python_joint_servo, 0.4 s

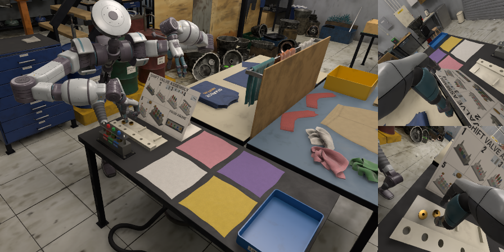R joints 121 53 -90 122 109 -59 -42, 561 -67 51, 0 0 -100, -23 97 0, 24, tips 21 27 153, 22 89 155, 9 54 93. L joints 138 57 -68 125 79 -98 64, 637 193 343, 0 0 -100, -100 0 0, 119, tips 22 14 152, 30 -130 154, 6 -130 154. Torso joints 287. Base. Camera 1962 -606 941, -69 48 -53, 54 84 5
right.servo_j([2.113, 0.929, -1.566, 2.123, 1.904, -1.023, -0.726])
right.gripper.move(0.024)
right.move_thumb(0.021, 0.027, 0.153)
right.move_index(0.022, 0.089, 0.155)
right.move_middle(0.009, 0.054, 0.093)
left.servo_j([2.406, 0.990, -1.184, 2.174, 1.385, -1.715, 1.124])
left.gripper.move(0.119)
left.move_thumb(0.022, 0.014, 0.152)
left.move_index(0.030, -0.130, 0.154)
left.move_middle(0.006, -0.130, 0.154)
torso.move(0.287)
base.move(0.000, 0.000, 0.000)

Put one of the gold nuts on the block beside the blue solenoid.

right.servo_j([2.090, 0.912, -1.583, 2.099, 1.916, -1.032, -0.811])
right.move_middle(0.009, 0.054, 0.094)
left.servo_j([2.406, 0.991, -1.183, 2.173, 1.386, -1.715, 1.123])
